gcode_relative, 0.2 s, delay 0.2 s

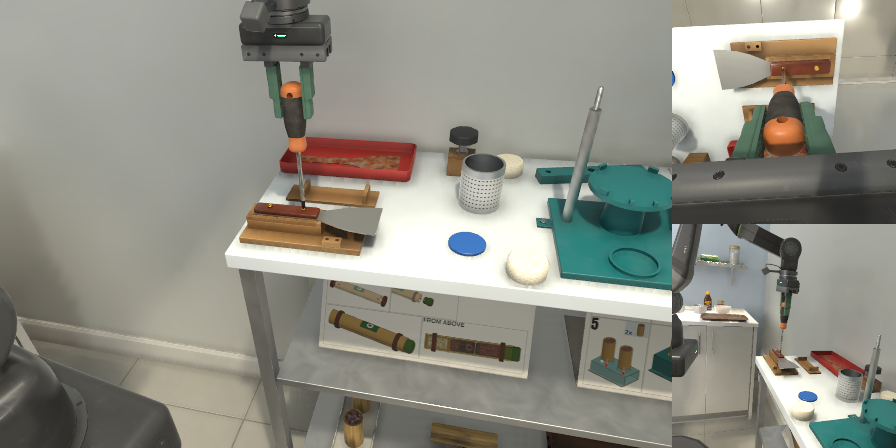R 533 -116 218, 0 0 -100, -21 98 0, 31. Base. Camera -61 -446 492, 74 34 -58, 39 -92 -5

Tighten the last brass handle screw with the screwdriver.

G91 G1 X-0.1 Y1.4 Z0.3 A0.0 B0.0 C20.7 S21.4
